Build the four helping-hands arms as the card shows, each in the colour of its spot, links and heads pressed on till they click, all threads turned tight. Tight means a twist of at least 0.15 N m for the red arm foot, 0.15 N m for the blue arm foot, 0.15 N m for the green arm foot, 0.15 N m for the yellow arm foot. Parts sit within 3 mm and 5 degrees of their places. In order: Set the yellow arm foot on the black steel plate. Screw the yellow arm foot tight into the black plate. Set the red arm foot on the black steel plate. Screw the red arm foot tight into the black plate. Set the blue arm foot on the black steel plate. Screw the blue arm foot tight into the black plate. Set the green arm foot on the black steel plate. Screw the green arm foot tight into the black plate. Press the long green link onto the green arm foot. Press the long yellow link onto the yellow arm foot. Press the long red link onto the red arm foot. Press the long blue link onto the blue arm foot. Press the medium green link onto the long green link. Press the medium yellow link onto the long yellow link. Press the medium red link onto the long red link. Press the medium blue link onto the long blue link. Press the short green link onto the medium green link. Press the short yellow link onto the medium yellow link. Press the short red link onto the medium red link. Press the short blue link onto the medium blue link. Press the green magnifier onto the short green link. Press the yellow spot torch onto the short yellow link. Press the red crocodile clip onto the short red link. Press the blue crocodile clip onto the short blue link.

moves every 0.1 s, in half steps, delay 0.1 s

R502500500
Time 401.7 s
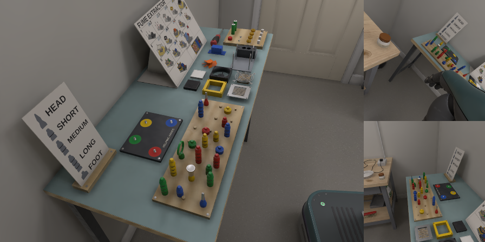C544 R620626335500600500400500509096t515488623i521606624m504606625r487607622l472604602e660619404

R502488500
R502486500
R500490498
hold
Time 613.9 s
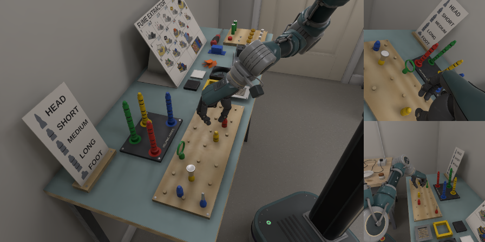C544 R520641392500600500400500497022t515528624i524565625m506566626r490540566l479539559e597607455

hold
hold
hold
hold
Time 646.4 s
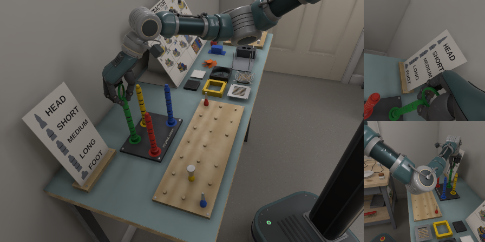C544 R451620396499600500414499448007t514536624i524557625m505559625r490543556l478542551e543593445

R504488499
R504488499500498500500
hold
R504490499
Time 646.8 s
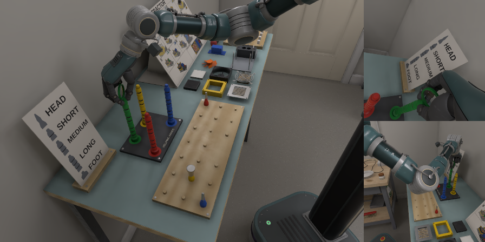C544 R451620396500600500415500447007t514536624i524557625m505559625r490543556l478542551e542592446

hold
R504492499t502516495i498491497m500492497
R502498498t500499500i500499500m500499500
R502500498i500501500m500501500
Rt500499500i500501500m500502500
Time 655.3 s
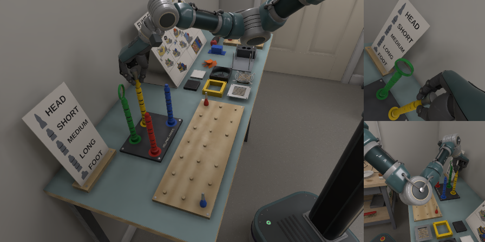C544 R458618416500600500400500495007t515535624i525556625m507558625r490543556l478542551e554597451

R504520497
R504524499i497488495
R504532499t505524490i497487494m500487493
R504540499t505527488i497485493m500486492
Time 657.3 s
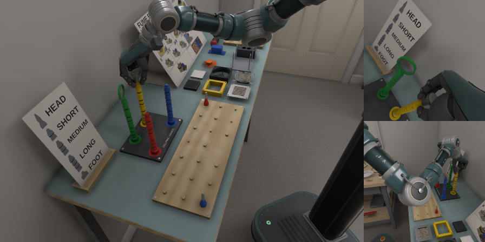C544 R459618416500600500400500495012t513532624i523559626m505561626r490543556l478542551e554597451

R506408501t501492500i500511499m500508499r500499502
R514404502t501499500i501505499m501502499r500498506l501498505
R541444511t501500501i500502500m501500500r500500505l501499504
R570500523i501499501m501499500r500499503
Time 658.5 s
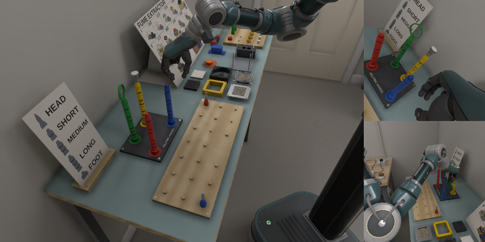C544 R494627430500600500400500496022t515528624i524565626m506566625r490541565l478539559e592601463

R581568528
R579566528
R571560525
R560548520
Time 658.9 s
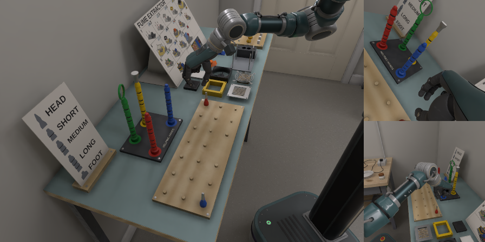C544 R510640436500600500400500496022t515528624i524565626m506566625r490540566l479539559e613600461

R537528511
R514512504
hold
R498500498
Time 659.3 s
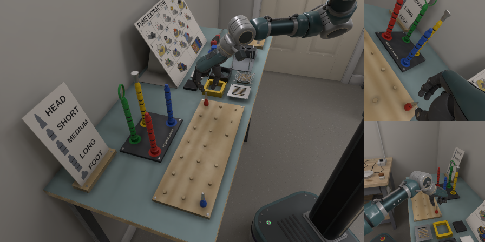C544 R515644438500600500400500496022t515528624i524565626m506566625r490540566l479539559e619599460

hold
hold
hold
R499498496
hold
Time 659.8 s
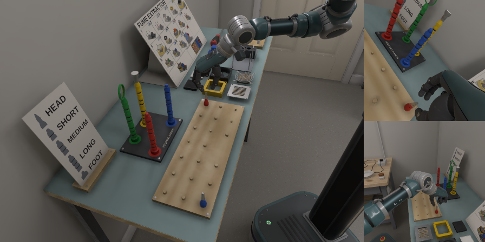C544 R515644437500600500400500496022t515528624i524565626m506566625r490540566l479539559e619599460

hold
hold
R500524500
R500548500
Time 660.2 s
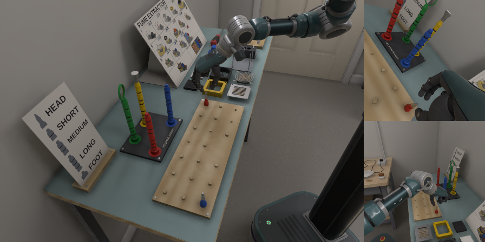C544 R514645437500600500400500496022t515528624i524565626m506566625r490540566l479539559e619599460

R500564500
R500562498
R500552498
R500538498
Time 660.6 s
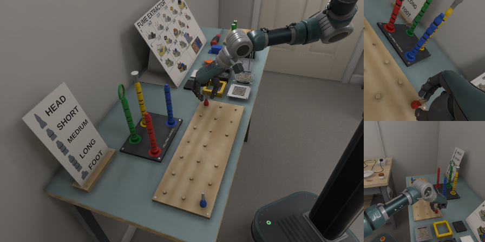C544 R514657437500600500400500496022t515528624i524565626m506566625r490540566l479539559e619602456

R500520498
hold
hold
Rt500503500i500496500m500497500
Rt500505500i500494500m500495500
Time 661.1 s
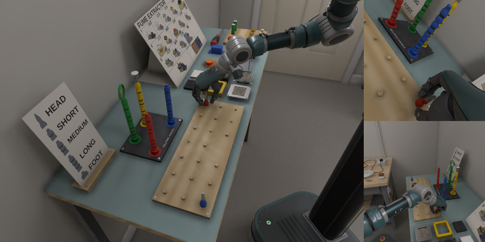C544 R514660437500600500400500496022t515528624i524565626m506566625r490540566l479539559e619603456

Rt500505500i500494500m500495500
Rt500505500i500494500m500494500
Rt500502500i500499500m500494500
Rt500499500m500494500
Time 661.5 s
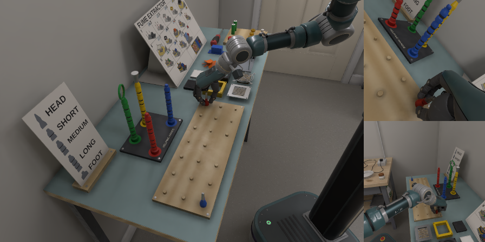C544 R514660437500600500400500496012t515533625i524559626m506560626r490540566l479539559e619603456

Rt501507498i499495498m500497498
Rt501513496i499491498m499496497r500500497l500500497
Rt501517494i499490497m499494496
Rt501514495i499493497m499495497r500500497
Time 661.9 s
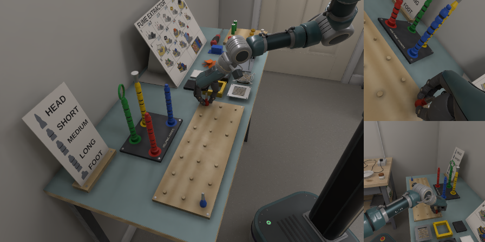C544 R514660437500600500400500496009t515534624i524558626m506558625r490540564l479539558e619603456

Rt501513496i498492497m500494497r500500497l501501498
Rr500500497l501501498
Rr500500497l501501498
R500496498t502513496r500500497l500500498
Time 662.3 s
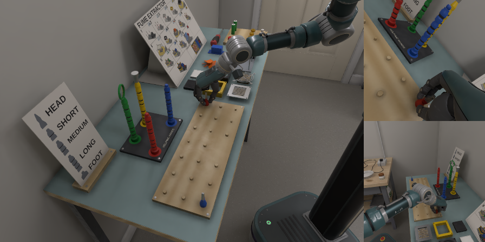C544 R514660437500600500400500496008t515534624i524558626m506558625r490540560l479540555e619603456

R500466498
R500430498r500501497l500500498
R502398498
R501386496
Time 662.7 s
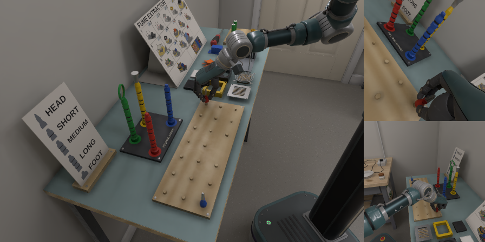C544 R514651438500600500400500496008t515535624i524558626m506558625r491540558l479540553e619600459

R495382489t502514496i498491497m500493497r499501499l500501499
R486388480t503516495i498490497m500492497
R464416453t503518494i497489496m499491496r499502499
R443446428m499491496
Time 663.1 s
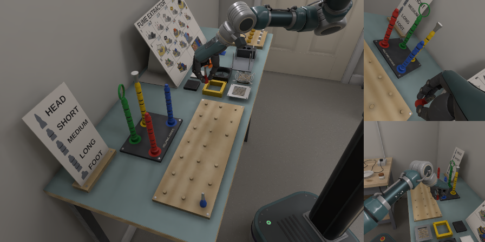C544 R513628435499600500400499496008t515535624i525557626m507558625r490541556l478541551e610598465

R429470410
R425480408
R425484406
R425484406
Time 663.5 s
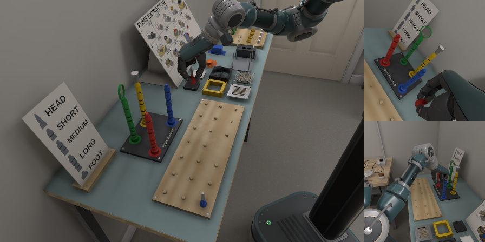C544 R498622418500600500400500496008t514535624i523557626m506558625r490543556l478541551e584603460

R427484406
R427484406
R427484406
R429484408
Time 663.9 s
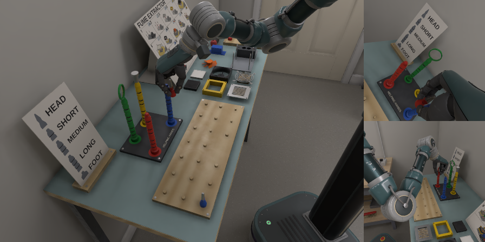C544 R483619399500600500400500495008t514535624i523557626m506558625r490543556l478541551e562606446

R436484417
R446486431
R469492458
R492496483
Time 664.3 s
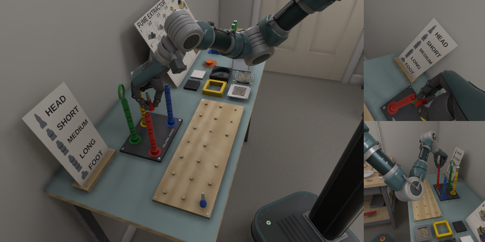C544 R470616382500600500400500495008t514535624i523557626m506558625r490543556l478541551e550605433

hold
hold
hold
hold
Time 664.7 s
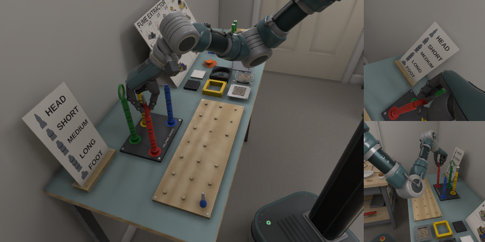C544 R470616382500600500400500495008t514535624i523557626m506558625r490543556l478541551e550605433

R502500498
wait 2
R502504500t504526489i497485494m500488494
R500508500t505530486i497483492m500486492
R502514500t505531486i497482492
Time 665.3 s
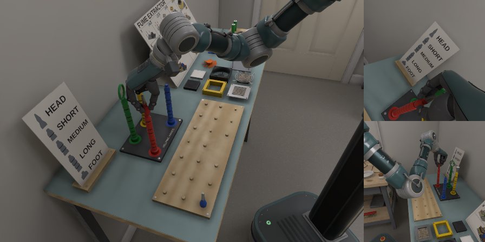C544 R470617382500600500400500495007t514535624i523557626m506558625r490543556l478541551e550605433

R502516498t505530486m499485491
R504520497m497484491
R504524497t507526489i495486494m497484492
R504532499t508522491i496489495m498486493l500500499
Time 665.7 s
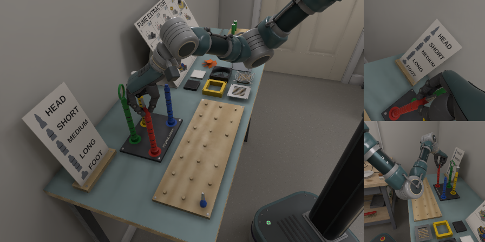C544 R469620382499600500400499495005t511537623i525555625m505559625r490543556l478541551e552606433

R504540501t510524490i496487494m500485493
R504540501t507528488i496485494
R506534499t507531486i496485494m500485493
R504514501
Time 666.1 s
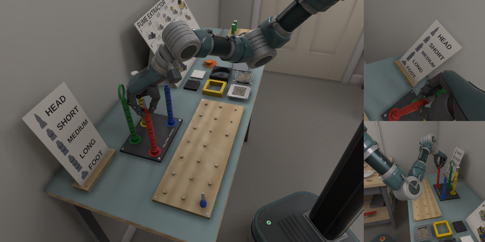C544 R469620382497600499400497495006t511536623i523555625m505558625r490543556l478541551e552606433

R504492501
R502488498
hold
hold
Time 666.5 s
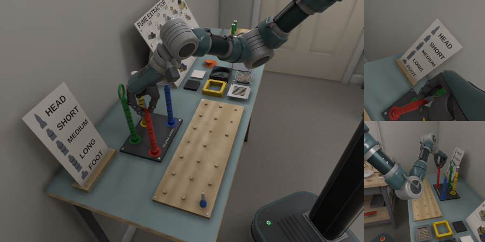C544 R469620382500600500400500495006t512537623i524556626m506559626r490543556l478541551e551606433

R506490499
hold
Rt505522491i497487495m499487493
R502496498t502508498i499495499m500495498
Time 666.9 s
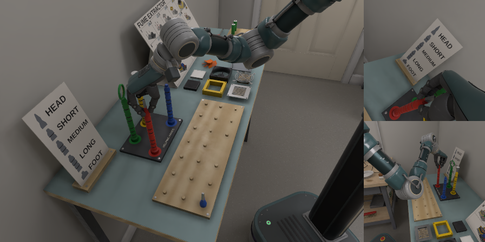C544 R470620382500600500400500495006t512537623i524557626m506559626r490543556l478541551e552606433

R502500498t500499500i500501500m500501500
R504502501t500499500i500502500m501502500
R504498501t501499500i500503500m500503500
R502472498t501498500i500502500m500503500
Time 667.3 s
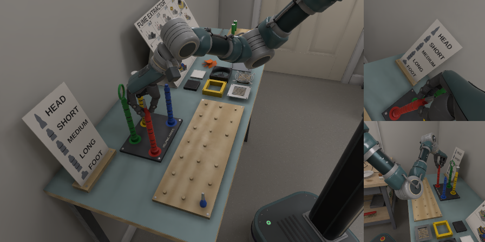C544 R470619382500600500400500495010t511535624i524559626m506561626r490543556l478541551e552606433

R502440498t501494500i500506500m500505500r500499501l500499501
R504412497t502494500i499506499r500497503l501497503
R509408489m500502499r500498506l500499504
R527446465t502498500l501499503
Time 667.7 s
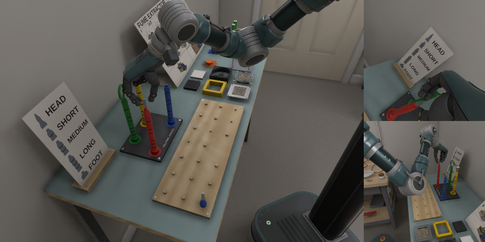C544 R470604381499600500400499495021t513529624i524565625m506566626r490540559l478539553e545602431

R546500441r500500503l501500505
R557544429t501500501r500500502e523526475
R557560429r500500502l500500503
R555566430r500500502l500500502
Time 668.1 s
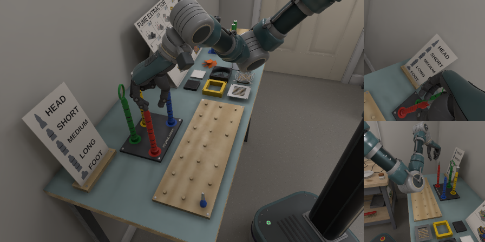C544 R480609369500600500400500495022t514528624i523566625m506566625r490540563l479539558e548606426

R555568430r500500502
R555568430r500500502
R555568430
R555566432
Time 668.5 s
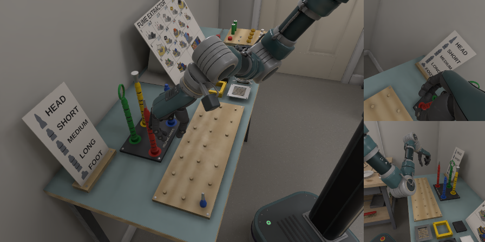C544 R490623355500600500400500495022t515529625i523566625m506566625r490540565l478539559e556612419

R555566432
R555566432e534518468
R555566432500502500500e530514470
R548560440e510506481
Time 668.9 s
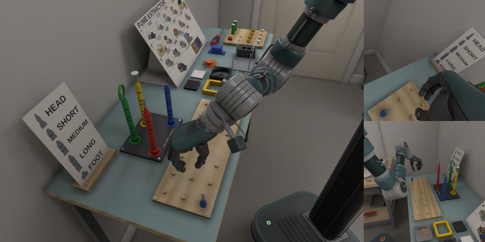C544 R501636341500600500400500496022t515529625i523566625m506566625r490540566l478539559e563616412

R541550449e502502486
R524528471e499500494
hold
hold
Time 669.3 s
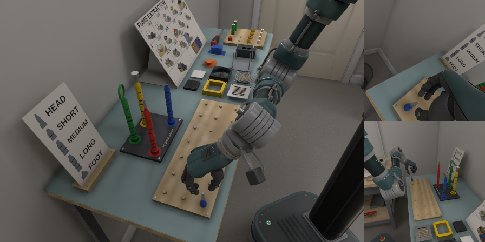C544 R507643335500600500400500496022t515529625i523566625m506566625r490540566l478539559e564616410

hold
R502500498
R502504498
R500522498
R500544498
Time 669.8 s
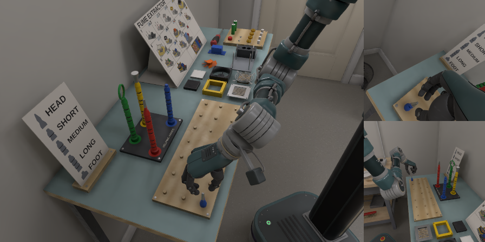C544 R506644334500600500400500496022t515529625i523566625m506566625r490540566l478539559e564616411

R502558498
R502560498
R502552498
R502538500
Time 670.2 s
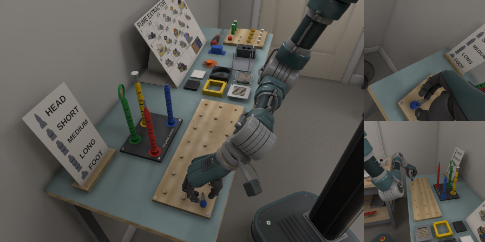C544 R506655334500600500400500496022t515529625i523566625m506566625r490540566l478539559e567617411

R502520500
hold
hold
R502498498t500504500i500498500m500497500
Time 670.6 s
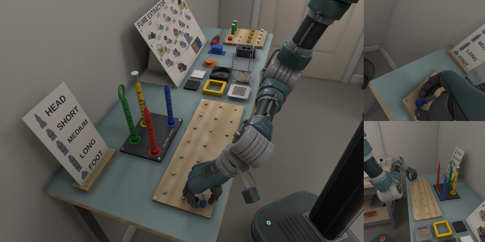C544 R506659334500600500400500496022t515529625i523566625m506566625r490540566l478539559e567618411

Rt500506500i500496500m500495500
Rt500506500
Rt500506500i500496500m500495500
Rt500501500i500496500m500495500
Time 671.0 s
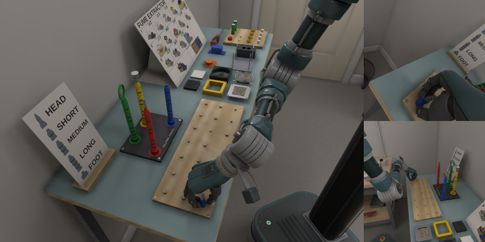C544 R506659334500600500400500496013t515534625i523562625m506561625r490540566l478539559e567618411

Rt500503499i501500500m500499500
Rt501510497i500498499m500497498r500500499l500500499
Rt502518494i499495498m500495497r500500497l501500497
Rt502520492i498492497m500491495
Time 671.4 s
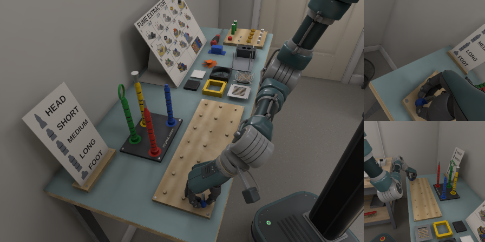C544 R506659334500600500400500496010t515535625i524562625m506560626r490540565l478539559e567618411

Rt502518493i498492497r500500497
Ri498491497r500500497l501501498
Rm499490496l501501498
Rr500500497l500500498
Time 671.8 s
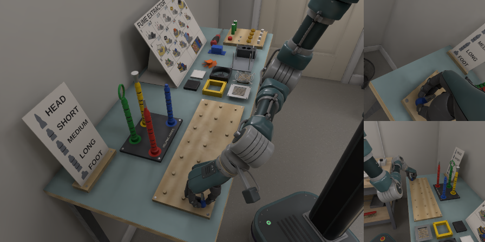C544 R506659334500600500400500496009t515537624i523561625m506560625r490540561l479540555e567618411

R502494500l500500498
R499468508m500491496r500501497l500500498
R495442522e483492520
R486432551t501517494r500501498l500501498
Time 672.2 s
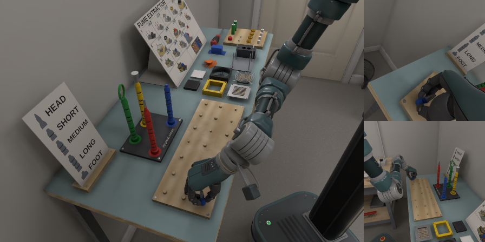C544 R506653336500600500400500496008t515537624i523561625m506559625r490541558l479540553e566617413

R480438578
R476446596
R474448597500498500500i499491497r500501499l500501499
R474450597e487474583
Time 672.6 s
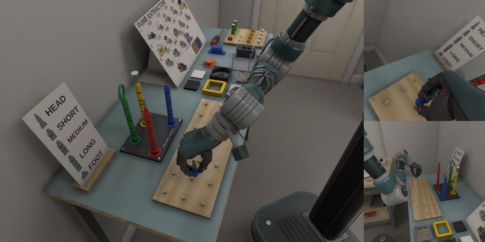C544 R500642354500600500400500496008t515537624i523561625m506559625r490541557l478541551e564614427

R474452597e487468583
R473452599r499501499
R471450599
R473450599
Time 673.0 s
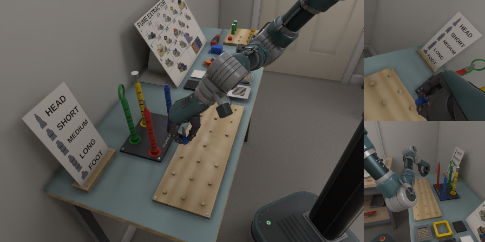C544 R494632375500600500400500495008t515537624i524561625m506559625r490542556l478542551e562607444

R474450597
R474452597
R471452599
R471450599
